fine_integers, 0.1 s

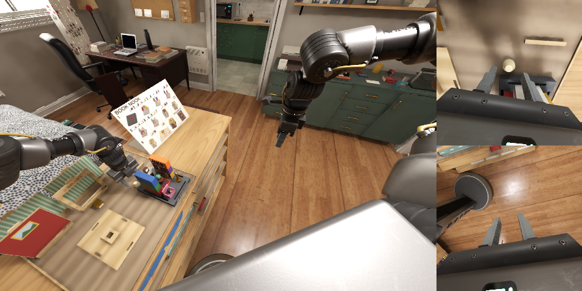R 420 -360 321, 0 0 -100, 76 -65 0, 37. L 601 254 67, 0 0 -100, 64 -77 0, 53. Base. Head -18 48. Camera 125 -25 718, 63 -21 -74, -31 -95 0
42046,-36000,32079,28515,13185,70,3655,60097,25417,6652,-29511,-10759,-54,5299,0,0,0,-3189,8385

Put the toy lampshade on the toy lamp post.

42040,-35977,32064,28514,13186,68,3655,60146,25505,6435,-29505,-10772,-62,5299,2,0,1,-3178,8380
